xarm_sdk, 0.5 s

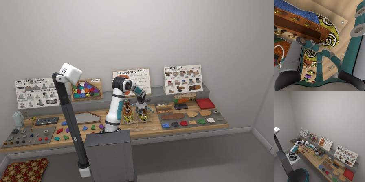R 540 -256 101, 21 2 -98, -85 50 -17, 12, tips 0 -15 133, 113 -37 129, 9 11 133, -8 11 133, -111 -36 131. Base. Camera -838 -131 1203, 85 -6 -53, -10 -99 -5
arm.set_servo_cartesian([539.7, -256.2, 101.5, -169.9, 7.2, -119.0])
arm.set_gripper_position(67)
arm.move_thumb(0.0, -14.7, 132.7)
arm.move_index(112.5, -36.7, 128.9)
arm.move_middle(8.6, 11.4, 132.7)
arm.move_ring(-8.1, 11.2, 132.6)
arm.move_little(-111.3, -36.2, 130.7)
base.move(0.0, 0.0, 0.0)

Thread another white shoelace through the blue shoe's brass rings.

arm.set_servo_cartesian([540.1, -260.1, 92.3, -169.8, 7.6, -120.0])
arm.set_gripper_position(69)
arm.move_thumb(0.0, -15.4, 132.6)
arm.move_index(112.4, -36.9, 129.1)
arm.move_middle(9.4, 11.9, 132.6)
arm.move_ring(-8.1, 11.3, 132.6)
arm.move_little(-112.9, -36.9, 128.8)
base.move(0.0, 0.1, 0.0)
